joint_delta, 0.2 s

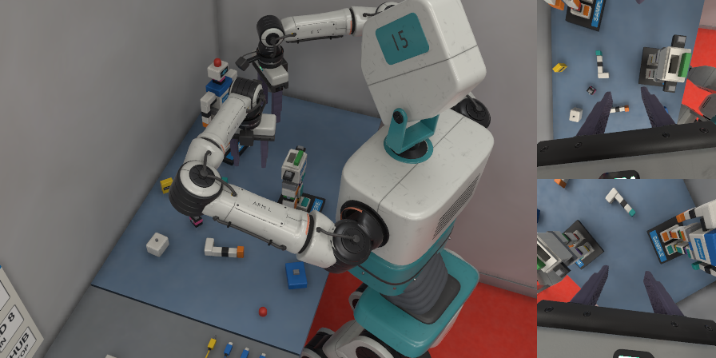R joints 111 18 -105 72 -68 88 -15, 534 -93 255, 0 0 -100, 92 -40 0, 72. L joints 117 33 -104 105 -69 78 16, 437 91 261, 8 -11 -99, -80 -60 1, 58. Torso joints 335. Base. Camera -293 857 1389, 43 -50 -75, -75 -66 1

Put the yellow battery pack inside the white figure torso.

R500500500499500501500500 L470540478476456468493500 B500500500
